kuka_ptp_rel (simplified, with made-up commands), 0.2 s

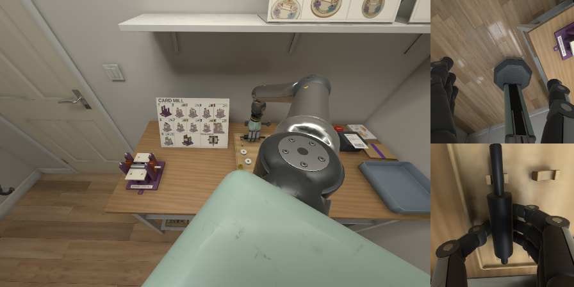R joints 87 89 -121 66 -60 13 -55, 301 -737 27, -2 1 -100, -59 81 2, 22, tips 0 -21 144, 23 19 146, 0 18 146, -23 18 146. L joints 132 21 -129 83 -74 41 -126, 595 191 373, 0 0 -100, 0 -100 0, 126, tips 0 76 145, 23 -74 147, 0 -74 147, -23 -74 147. Torso joints 818. Base. Head -54 48. Camera 102 -68 703, 39 -54 -75, -81 -59 0

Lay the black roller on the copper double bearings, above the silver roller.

R: PTP_REL {A1 2.09, A2 1.80, A3 2.43, A4 1.49, A5 -4.05, A6 -2.24, A7 -1.31}
R: GRIP(7.0)
L: PTP_REL {A1 0.05, A2 0.11, A3 0.03, A4 0.15, A5 0.00, A6 -0.05, A7 0.05}
